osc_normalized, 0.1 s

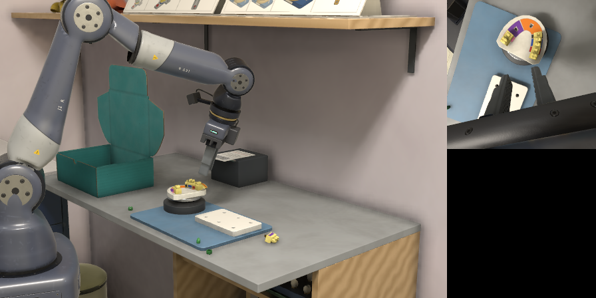R 477 41 118, -23 24 -94, 52 85 9, 31. Camera 71 -1333 480, 30 93 -22, 95 -31 0

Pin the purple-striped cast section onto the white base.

[0.047, -0.113, -0.012, 0.041, -0.001, 0.068, 0.44]
